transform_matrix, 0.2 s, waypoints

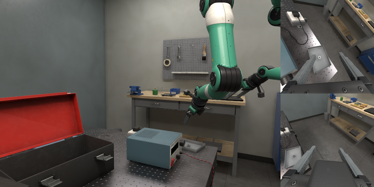R 256 -199 290, 80 0 -60, 0 -100 0, 80. L 268 92 183, 69 -28 -67, 12 -87 48, 80. Base. Camera -624 772 442, 92 -39 -11, -39 -92 0
right matrix: 0.604 0.000 0.797 0.256 0.000 -1.000 0.000 -0.199 0.797 0.000 -0.604 0.290; gripper: 0.080
left matrix: 0.712 0.117 0.693 0.268 0.412 -0.868 -0.276 0.092 0.569 0.482 -0.666 0.183; gripper: 0.080
base: 0.000 0.000 0.000

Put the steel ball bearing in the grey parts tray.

done
